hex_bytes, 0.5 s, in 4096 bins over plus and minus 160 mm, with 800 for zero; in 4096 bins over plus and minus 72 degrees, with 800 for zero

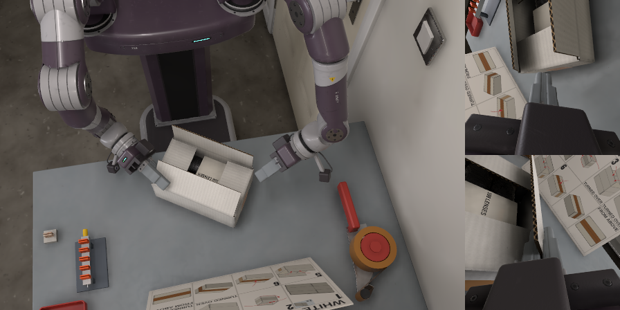R -157 1098 430, 74 28 -62, -28 -70 -66, 7. L 87 1054 434, -65 71 -25, 51 66 55, 0. Base. Camera 1205, 1 91 42, 100 -1 0

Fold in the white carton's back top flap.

800800800800800800F3481C88275A85E76B461FFF800800800
